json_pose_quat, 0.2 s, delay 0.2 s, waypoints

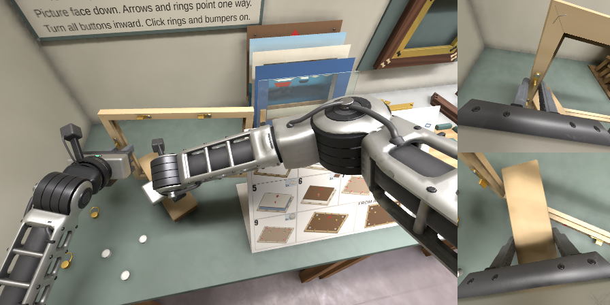R 390 191 38, 35 29 -89, 68 -73 3, 72. L 440 305 133, 87 9 -48, 11 -99 0, 21. Base. Head 5 50. Camera 117 7 533, 64 6 -77, 9 -100 0
{"right": {"position": [0.390, 0.191, 0.038], "rotation": [0.071, -0.904, -0.359, -0.223], "gripper": 0.072}, "left": {"position": [0.440, 0.305, 0.133], "rotation": [0.026, -0.859, -0.046, -0.509], "gripper": 0.021}, "base": [0.000, 0.000, 0.000], "head": [0.087, 0.871]}

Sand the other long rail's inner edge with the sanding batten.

{"right": {"position": [0.388, 0.190, 0.038], "rotation": [0.073, -0.901, -0.368, -0.218], "gripper": 0.061}, "left": {"position": [0.440, 0.305, 0.130], "rotation": [0.021, -0.856, -0.051, -0.514], "gripper": 0.000}, "head": [0.081, 0.866]}
